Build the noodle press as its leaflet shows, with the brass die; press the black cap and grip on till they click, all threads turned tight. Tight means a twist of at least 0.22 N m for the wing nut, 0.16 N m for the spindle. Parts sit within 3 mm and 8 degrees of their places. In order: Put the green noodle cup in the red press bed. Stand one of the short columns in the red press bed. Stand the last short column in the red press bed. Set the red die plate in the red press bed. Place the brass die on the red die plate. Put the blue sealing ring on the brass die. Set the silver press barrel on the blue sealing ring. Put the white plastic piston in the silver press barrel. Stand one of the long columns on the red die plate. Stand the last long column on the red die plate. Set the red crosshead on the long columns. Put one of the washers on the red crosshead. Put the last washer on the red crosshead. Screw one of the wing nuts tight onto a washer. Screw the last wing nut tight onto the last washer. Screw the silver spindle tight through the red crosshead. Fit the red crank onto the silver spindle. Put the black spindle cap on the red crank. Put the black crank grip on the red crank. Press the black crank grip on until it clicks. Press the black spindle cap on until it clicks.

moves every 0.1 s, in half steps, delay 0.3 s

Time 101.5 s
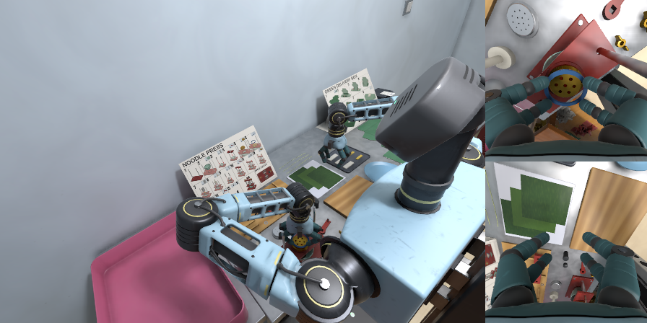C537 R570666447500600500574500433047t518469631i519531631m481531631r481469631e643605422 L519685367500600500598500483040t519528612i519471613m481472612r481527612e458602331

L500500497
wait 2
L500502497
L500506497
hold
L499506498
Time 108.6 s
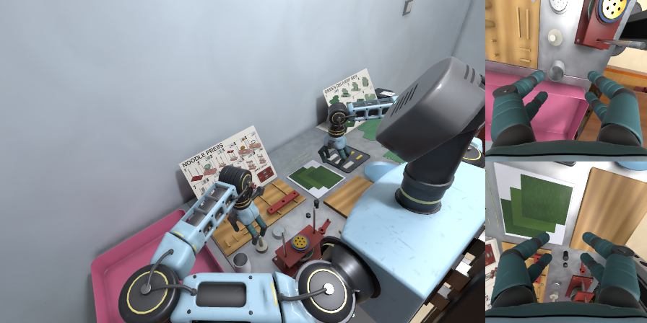C537 R570666447500600500574500433047t518469631i519531631m481531631r481469631e643605422 L476660361500600500569499428061t519539631i519462631m481462631r481539631e446603289

L476582495501510502500e499520506
L490554497e500510510
L499528498
hold
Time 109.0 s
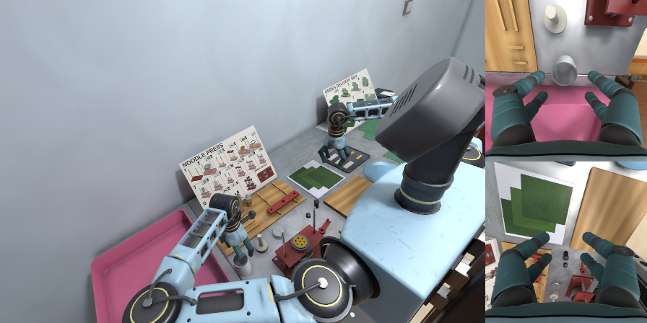C537 R570666447500600500574500433047t518469631i519531631m481531631r481469631e643604422 L466681359500600500558499419061t519539631i519462631m481462631r481539631e446609287

L502502499
hold
hold
hold
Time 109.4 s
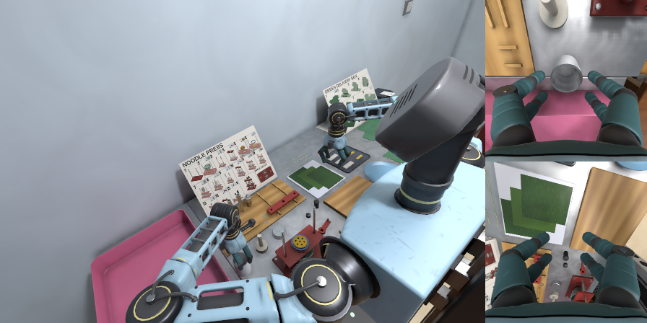C537 R570666447500600500574500433047t518469631i519531631m481531631r481469631e643605422 L465686359500600500557500418061t519539631i519462631m481462631r481539631e446610288

hold
L502500499
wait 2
L502510499
L503522500
L503534500
L502538499
L500534497
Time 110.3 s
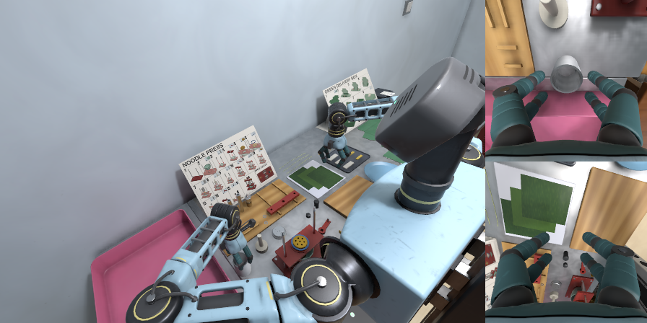C537 R570666447500600500574500433047t518469631i519531631m481531631r481469631e643605422 L465687359500600500557500418061t519539631i519462631m481462631r481539631e446610288

L500526497
hold
L502506499
hold
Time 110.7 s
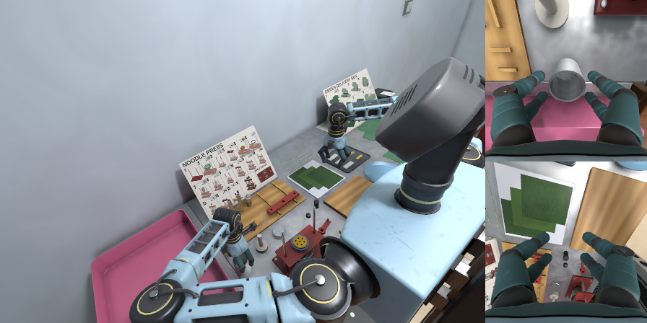C537 R570666447500600500574500433047t518469631i519531631m481531631r481469631e643605422 L465693359500600500557500418061t519539631i519462631m481462631r481539631e446612290

Lt500495500i500505500m500505500r500495500
hold
Lt500495500i500505500m500505500r500495500
Lt500495500i500505500m500505500r500495500
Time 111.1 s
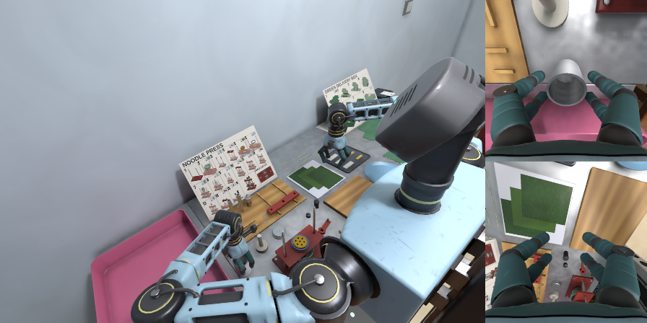C537 R570666447500600500574500433047t518469631i519531631m481531631r481469631e643605422 L465694359500600500557500418060t519539631i519462631m481462631r481539631e446612290

Lt500495500i500505500m500505500r500495500
Lt500495500i500505500m500505500r500495500
Lt500495500i500505500m500505500r500495500
Lt500501500i500505500m500500499r500501500
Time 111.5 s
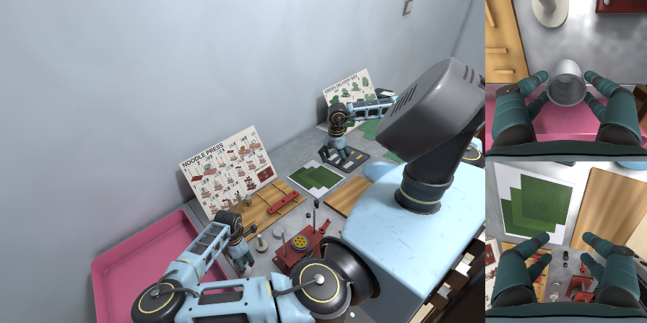C537 R570666447500600500574500433047t518469631i519531631m481531631r481469631e643605422 L465694359500600500557500418048t519532631i519468631m481468631r481533631e446612290

Lt500495499i500507499m500508498r500493499
Lt500485496i500522494m500524493r500477494
Lt500475492i500534486m500537486r500463486
Lt500473490i500538482m500539482r500460482
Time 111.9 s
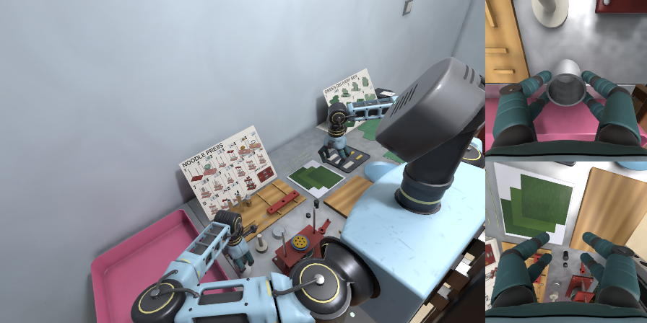C537 R570666447500600500574500433047t518469631i519531631m481531631r481469631e643605422 L465694359500600500557500418042t519530631i519472631m481470631r481531631e446612290

hold
hold
L502486499
L502468499
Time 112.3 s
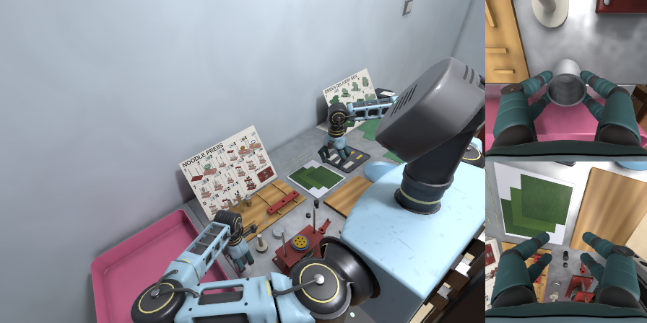C537 R570666447500600500574500433047t518469631i519531631m481531631r481469631e643605422 L465694359500600500557500418037t520527630i519473631m481472631r481529631e446612290

L510436500
L522406503
L546378505
L564362509e501452514
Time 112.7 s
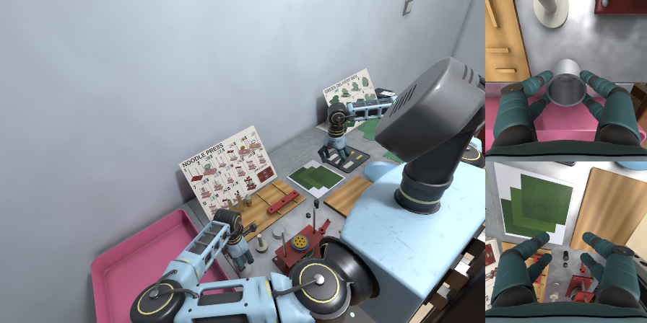C537 R570666447500600500574500433047t518469631i519531631m481531631r481469631e643605422 L465690359500600500557500418037t520526630i519473631m481472631r481529631e446611289

L579356510
L584356511
L586356510
L584358508
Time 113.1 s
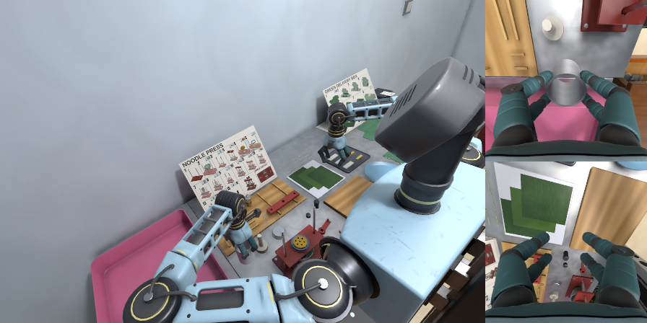C537 R570666447500600500574500433047t518469631i519531631m481531631r481469631e643605422 L474669361500600501557501418037t520526630i519473631m481472631r481529631e446604290

L582368508
L574382508e519438551
L560412507
L549442505
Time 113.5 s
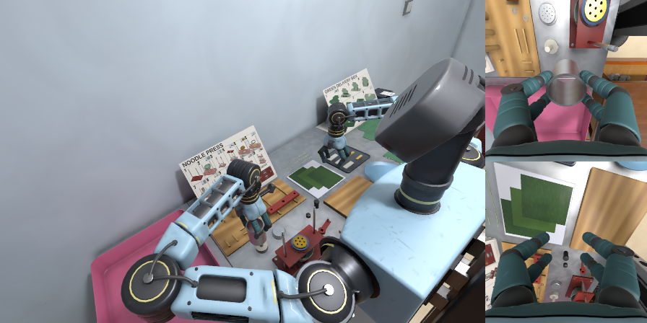C537 R570666447500600500574500433047t518469631i519531631m481531631r481469631e643605423 L488646363499600500557501418037t520526630i519473631m481472631r481529631e448595298

L549466505
L556480505
L560488507500498500500
L560496507
